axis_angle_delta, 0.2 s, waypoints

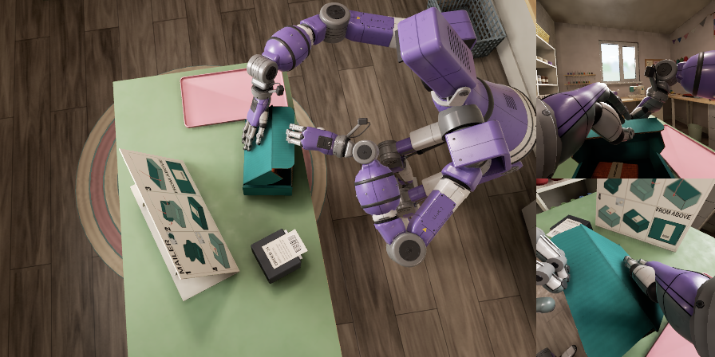R 605 -47 924, -50 23 -83, 82 44 -37, 30, tips 56 104 74, 27 144 97, 4 153 103, -17 145 97. L 546 5 1016, 47 -62 -63, -82 -4 -57, 16, tips 15 -31 124, 21 -62 125, 4 -62 125, -12 -63 122. Base. Camera 706 690 2435, -4 -36 -93, -99 15 -2

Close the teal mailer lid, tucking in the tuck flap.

right position: 0.0 0.0 0.0; rotation: 0.02 0.98 0.18 0.1; gripper: 2.9; thumb: 0.1 0.0 0.0; index: 0.0 0.0 0.0; middle: 0.0 0.1 -0.1; ring: 0.0 0.0 0.0
left position: -0.3 -0.9 -0.1; rotation: 0.71 0.23 -0.67 1.5; gripper: 1.6; thumb: 0.0 0.0 0.0; index: 0.0 -0.1 0.0; middle: 0.0 -0.1 0.0; ring: 0.0 0.0 0.0
base: 0.0 0.0 0.0
